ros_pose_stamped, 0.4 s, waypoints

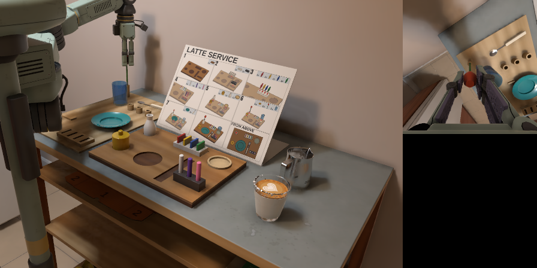R 793 287 161, 0 0 -100, -50 -87 0, 25. Base. Camera -220 -787 546, 74 51 -43, 59 -81 6
pose: {position: {x: 0.7929, y: 0.2873, z: 0.1613}, orientation: {x: -0.966, y: 0.259, z: 0.000, w: 0.001}}
gripper: {position: 0.0247}
base: {forward: 0.0000, left: 0.0000, turn_left: 0.000}

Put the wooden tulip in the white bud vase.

pose: {position: {x: 0.7720, y: 0.2548, z: 0.2180}, orientation: {x: -0.965, y: 0.261, z: 0.002, w: 0.002}}
gripper: {position: 0.0230}
base: {forward: -0.0002, left: -0.0003, turn_left: 0.000}
